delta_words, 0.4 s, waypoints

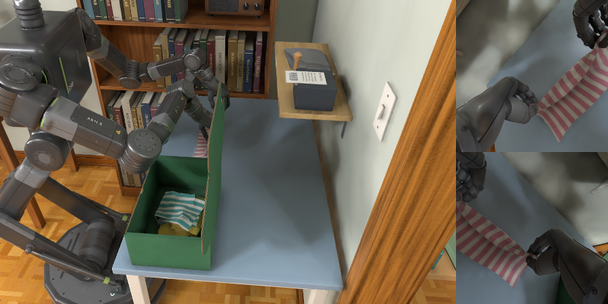R -56 788 1067, -7 100 0, 100 7 2, 0, tips 16 43 122, 21 57 125, 4 58 124, -12 53 121, -27 56 110. L -31 788 1266, -5 100 2, -95 -6 30, 0, tips 17 -42 122, 21 -57 124, 4 -57 125, -12 -53 122, -28 -56 109. Base. Camera 1623, 1 62 78, 100 -1 0

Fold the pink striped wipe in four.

R right 16 down 14 near 2 tipleft 2t500506498i500495499m500498499r500500500 L right 16 down 14 near 2 tipaway 1 tipleft 1 open 1t500495498i500505498m500501500r500500500l500499500 B500500500
